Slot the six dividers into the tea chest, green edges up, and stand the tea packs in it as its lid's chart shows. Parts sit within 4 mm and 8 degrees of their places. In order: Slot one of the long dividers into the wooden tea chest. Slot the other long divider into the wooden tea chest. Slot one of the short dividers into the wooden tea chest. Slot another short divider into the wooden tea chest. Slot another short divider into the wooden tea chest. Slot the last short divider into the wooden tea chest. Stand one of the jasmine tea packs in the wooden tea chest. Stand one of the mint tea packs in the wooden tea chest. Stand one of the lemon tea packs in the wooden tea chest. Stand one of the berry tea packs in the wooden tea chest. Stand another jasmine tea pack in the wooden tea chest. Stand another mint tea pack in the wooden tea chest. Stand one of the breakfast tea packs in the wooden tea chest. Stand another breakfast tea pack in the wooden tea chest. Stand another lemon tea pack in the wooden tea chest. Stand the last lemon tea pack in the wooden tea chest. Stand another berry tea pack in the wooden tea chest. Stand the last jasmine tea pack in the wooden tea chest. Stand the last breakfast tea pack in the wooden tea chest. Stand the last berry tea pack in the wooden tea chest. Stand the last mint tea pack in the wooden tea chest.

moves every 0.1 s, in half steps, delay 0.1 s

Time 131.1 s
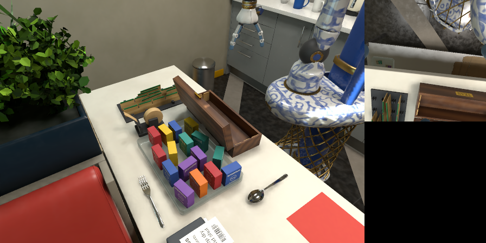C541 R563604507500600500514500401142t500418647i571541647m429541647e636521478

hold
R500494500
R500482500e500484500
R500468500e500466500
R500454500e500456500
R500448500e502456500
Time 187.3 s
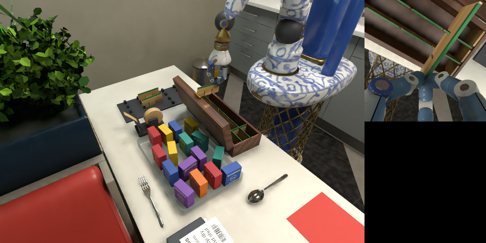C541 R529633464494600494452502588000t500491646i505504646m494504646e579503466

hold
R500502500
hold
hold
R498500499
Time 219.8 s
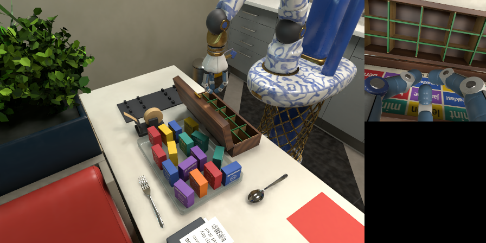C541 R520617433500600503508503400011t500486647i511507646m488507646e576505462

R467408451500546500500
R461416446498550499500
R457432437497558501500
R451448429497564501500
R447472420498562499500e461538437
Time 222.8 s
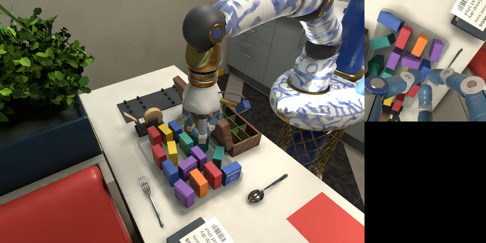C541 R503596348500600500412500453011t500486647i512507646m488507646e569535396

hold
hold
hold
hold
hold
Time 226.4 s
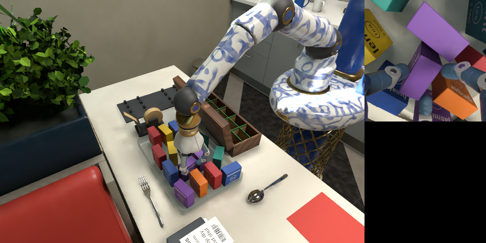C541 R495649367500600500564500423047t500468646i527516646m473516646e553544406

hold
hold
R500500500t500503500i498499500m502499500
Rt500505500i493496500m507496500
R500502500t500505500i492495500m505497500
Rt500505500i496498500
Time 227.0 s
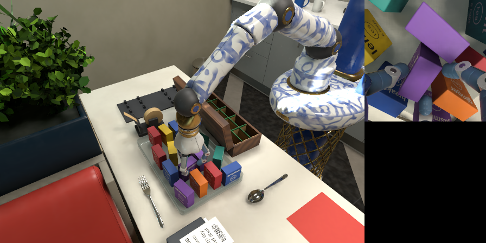C541 R495649367500600500564500423045t500469647i526515646m474515646e553544406

R500500500t500501500m504498500
R500496500t500509497i491494496m510494496
R500482500t500517493i480487490m520488490
R500462500t500523490i475484485m524485486
R502436501t500521490i482487489m516486490
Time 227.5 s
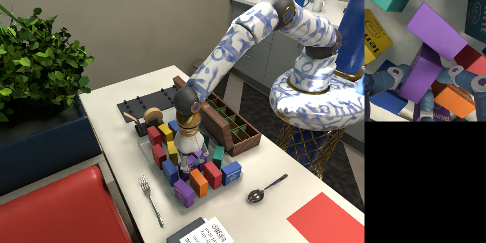C541 R495647367500600500564500423028t500472646i515512643m486512643e554544406

R501414503t500521492i492487495m507487496e525458509
R502402510500502504500t500519493i502488500m498488500
R503398520501506512500t500517493i505488500m495488500
R507396533502512522500t500515494i508489500m493489500
R511398544502516530500t500513495i510491501m490491501
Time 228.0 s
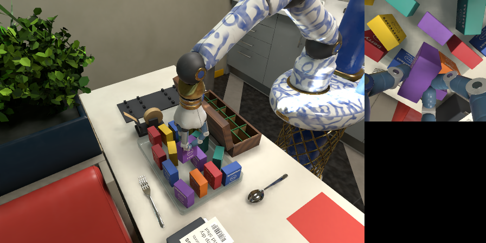C541 R495623370493600500561504421022t500471646i509511642m491511642e561531410

R513406557502518535500t500512496i510493502m490493502
R511416569500520534500i509494502m491494502
R511432583498536517500t500514495i505493500m495493500
R512448592494552499500t500515495i502491499m498491499
R511468600493560487500m499491498
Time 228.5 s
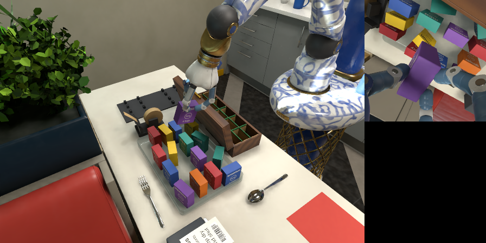C541 R498601388471596504538515409030t500470647i516511644m484511645e582511420

R511482608493562483500t500516494
R512490610494562481500
R511492612496562482500
R511494612499564484500
R513494613504564484500
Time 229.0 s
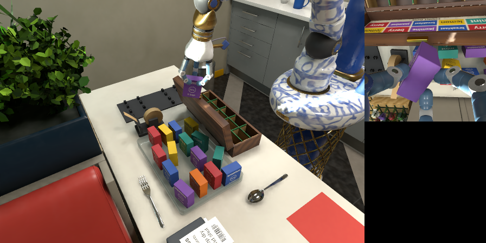C541 R502597417488599510484508402029t500470647i516510644m484510644e584507428

R514494611506562485500
R512496610507562486500
R511502608509564487500
R509512599510564489500
R507536585508556497500
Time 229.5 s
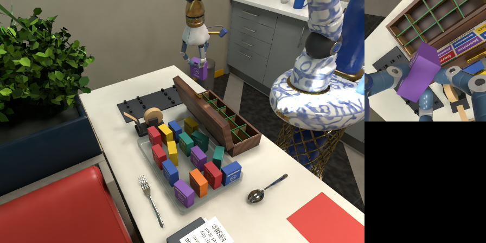C541 R506596446508598516434517427029t500470647i516510644m484510644e580508433

R504562570505544507500e478514500
R503586547502528514500
R497600523498516521500
R495602509495512522500
R495596504496508520500
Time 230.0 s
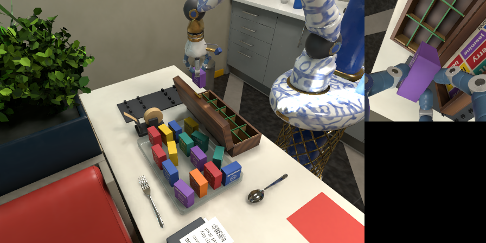C541 R506616459503599515414510451029t500470647i516510644m484510644e573512433

R497574501497504514500
R498550499497502510500
R500526500
hold
hold
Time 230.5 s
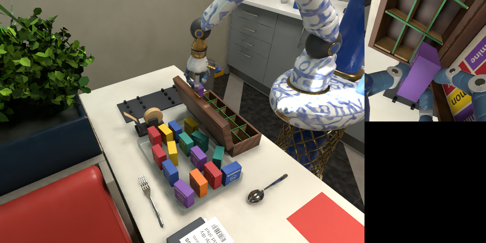C541 R506631460494599512411501454029t500470647i516510644m484510644e568515434

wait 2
R498504499498500504500
R498510499496500507500
R499518502
R500522500
R503520495
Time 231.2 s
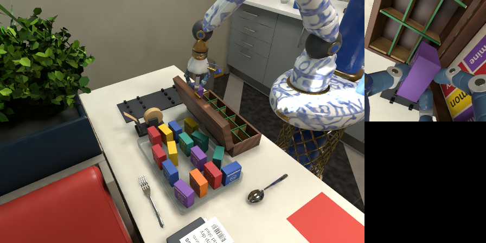C541 R505633460491599511411497454029t500470647i516510644m484510644e568516435

R504514493
R502508496497500501500
R499510502494500499500
R495518509491500495500
R492528511486498493500
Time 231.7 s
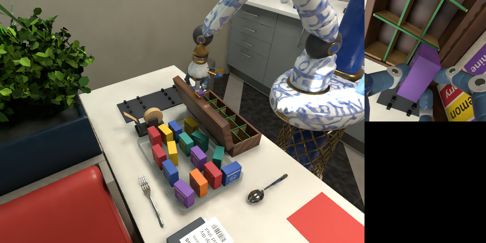C541 R506637459491599509411496454029t500470647i516510644m484510644e566517436

R492534511486500493500
R493538510488500493500
R495530504490500497500
R497520501496500500500
hold
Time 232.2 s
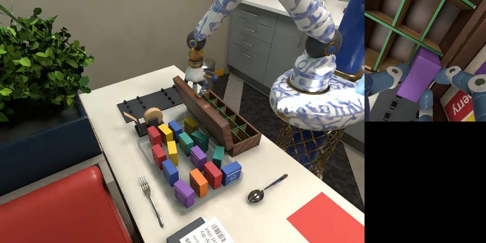C541 R504646461497600498411497454029t500470647i516510644m484510644e558523443

R500502500
hold
hold
R502500501t500512496i501494499m499494499
Rt500504499i500498500m499498500
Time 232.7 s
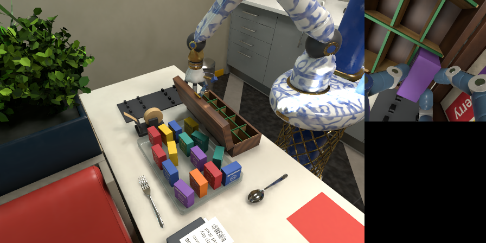C541 R504647461497600498411496454029t500470647i516510644m484510644e557524444

Rt500499500i501500500m499500500
Rt500499500i502501500m499500500
R502498501t500499500m498501500
R504496502t500499499i503501500m497501500
R504494502t500495500i508504501m491504501
R505490503t500489499i515507501m483508501
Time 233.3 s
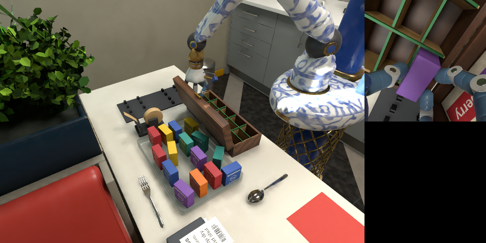C541 R504647461497600498411496454034t500467647i518512644m483512644e558523444

R507480504t500489500i516508502m483508502
R509464505500502500500t500494499i512506501
R515444506500514500500t500499500i507504501m494503501
R520428508499526497500t500501500
R523410512499540497500
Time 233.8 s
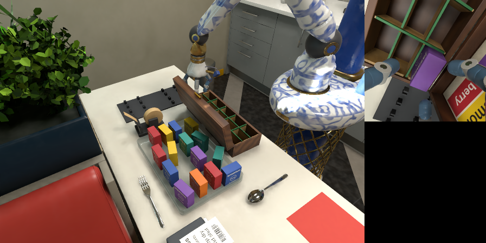C541 R507639462496600498409496458067t500456646i535520646m465520646e563518444

R526400516499550497500t500501500
R528396515497554496500
R527394514497554496500
R525394513499554497500
R525396509499556497500
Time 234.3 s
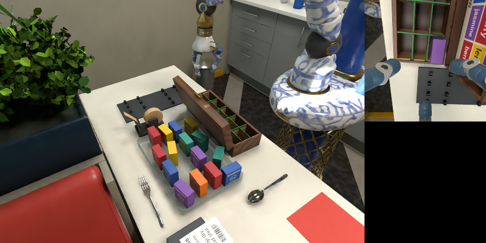C541 R513613466497600498400497500068t500457646i536521647m464521647e580507442

R519402494498560495500
R509412475498566495500
R493436444499568497500
R481458420499566497500
R470480403497560496500
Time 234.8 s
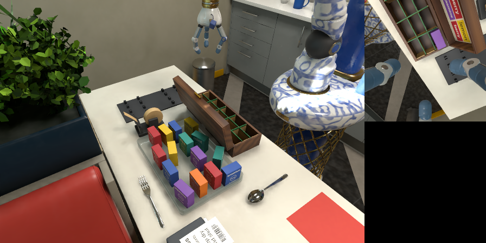C541 R516590461497600499415498553068t500457646i536521647m464521647e593502441

R464494397499556497500
R462500396499554497500e471514451
R464500397498554499500e471518448
R464500396498552499500
R466500396498552499500
